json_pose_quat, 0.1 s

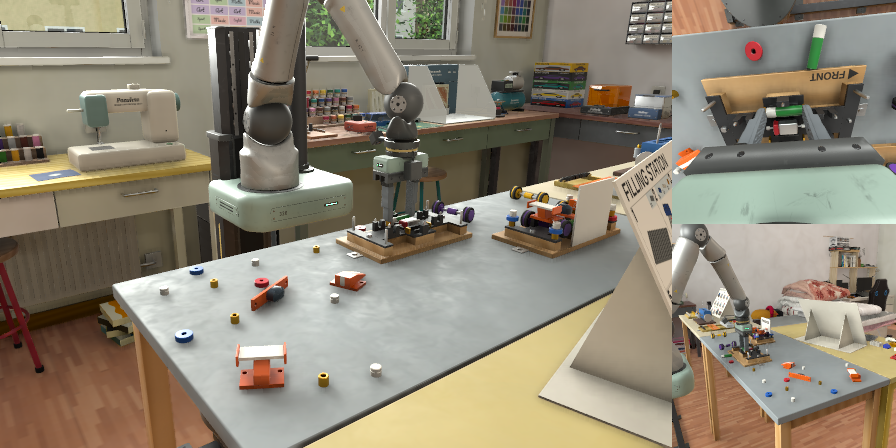R 411 98 55, 0 0 -100, -1 100 0, 52. Camera 1189 -623 373, -77 56 -31, 58 81 0
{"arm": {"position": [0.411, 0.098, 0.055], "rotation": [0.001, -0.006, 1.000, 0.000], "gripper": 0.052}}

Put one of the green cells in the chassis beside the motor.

{"arm": {"rotation": [0.000, -0.008, 1.000, -0.001], "gripper": 0.042}}
